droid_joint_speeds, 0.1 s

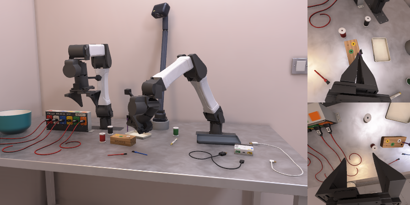R joints 2 2 93 90 88 3, 273 -285 168, -8 3 -100, 2 100 3, 75. L joints 38 35 83 58 45 94, 303 -85 97, -40 -58 -71, -81 58 -2, 3. Camera 1305 247 342, -97 -21 -15, -21 98 0

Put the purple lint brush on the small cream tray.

[0.00, 0.00, 0.00, 0.00, 0.00, 0.00, 0.00, 0.04, 0.00, -0.25, 0.20, 0.10, -0.71, 1.00]
